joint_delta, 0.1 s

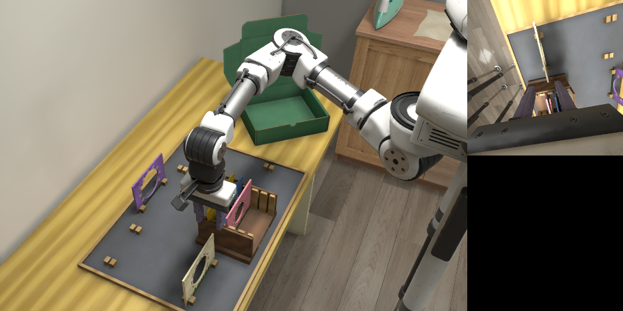R joints 18 104 -87 115 104 -87 1, 572 283 187, -1 0 -100, 100 10 -1, 40. Torso joints 676. Base. Camera 167 854 1052, 37 -62 -69, -85 -52 0

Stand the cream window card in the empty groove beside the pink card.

R428493469448481516521500 B500500500
